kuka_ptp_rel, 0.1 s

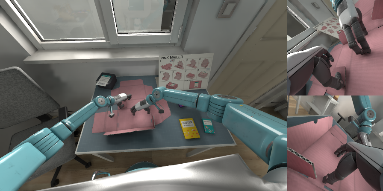R joints 56 22 -81 68 87 -42 -54, 465 -45 17, 2 0 -100, 9 100 0, 83, tips 15 -2 124, 21 96 125, 4 95 125. L joints 45 17 -60 55 91 -24 -57, 561 48 19, 19 -25 -95, -56 77 -31, 28, tips 16 -17 107, 16 -76 108, 6 -44 74. Torso joints 327. Base. Camera 132 -11 655, 60 -9 -80, -15 -99 0

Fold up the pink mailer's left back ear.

R: PTP_REL {A1 0.01, A2 0.00, A3 -0.02, A4 0.02, A5 -0.03, A6 0.00, A7 0.05}
R: GRIP(86.5)
L: PTP_REL {A1 0.22, A2 0.57, A3 -0.45, A4 1.05, A5 -0.83, A6 0.06, A7 1.58}
L: GRIP(27.6)
L: SET_thumb({thumb_x -0.6, thumb_y -1.6, thumb_z 0.4})
